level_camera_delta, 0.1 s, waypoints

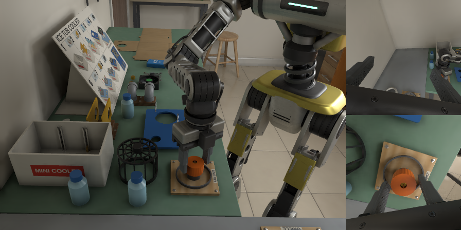R 70 465 515, 0 100 1, 86 0 50, 56. L 383 38 405, -90 29 -34, -19 43 88, 110. Base. Camera 518, 2 54 84, 100 -4 0

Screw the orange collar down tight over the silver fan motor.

R500500501500449500500 L500501499 B500500500
